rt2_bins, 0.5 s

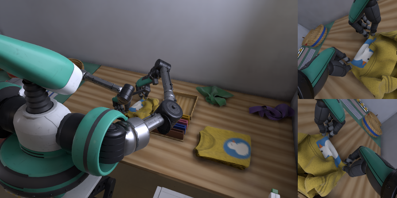R 581 -93 875, -1 -1 -100, -17 99 -1, 1, tips 17 37 124, 22 53 127, 7 52 128, -13 47 122, -28 49 110. L 446 -50 875, -1 1 -100, -70 -71 0, 0, tips 19 -44 123, 24 -58 127, 4 -43 122, -13 -47 121, -27 -49 109. Base. Camera -298 -504 1680, 70 30 -65, 37 -93 -3

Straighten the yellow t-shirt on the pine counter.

0 124 150 154 127 129 115 255 128 128 128 128 128 128 128 128 128 128 128 128 128 128 128 127 156 154 126 128 116 255 128 128 128 128 129 127 128 128 128 128 128 128 128 128 128 128 128 128
